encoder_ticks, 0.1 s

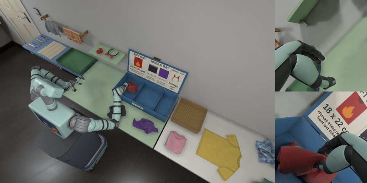R joints 38 31 -12 99 33 -75 49, 644 -243 119, 41 0 -91, 91 0 41, 3, tips 6 33 103, 17 46 104, 4 51 105. L joints 72 76 -94 139 144 92 -97, 471 219 103, 51 0 -86, -86 0 -51, 43, tips 13 -11 104, 18 -67 105, 4 -68 105. Torso joints 223. Base. Camera -82 -791 1385, 48 28 -83, 51 -86 1
2484,2405,1913,3178,2424,1197,2611,3,6,33,103,17,46,104,4,51,105,2865,2909,973,3630,3683,3091,946,43,13,-11,104,18,-67,105,4,-68,105,223,0,0,2048

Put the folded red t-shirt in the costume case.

2483,2404,1916,3183,2471,1137,2618,0,16,61,89,17,29,96,4,39,100,2865,2909,973,3630,3682,3091,946,43,13,-11,104,18,-67,105,4,-67,105,223,0,0,2048
